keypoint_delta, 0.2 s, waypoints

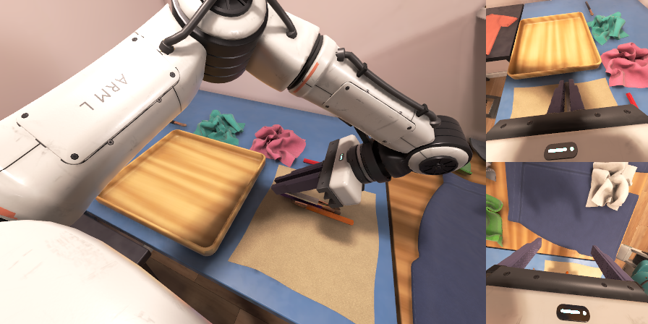R 427 237 182, 0 100 0, -42 0 -91, 128. L 83 339 298, -63 69 35, 44 -5 90, 11. Base. Head 32 42. Camera 398, 0 67 74, 100 0 0

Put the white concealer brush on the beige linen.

L507515489498501494502500502 B500500500 E501500
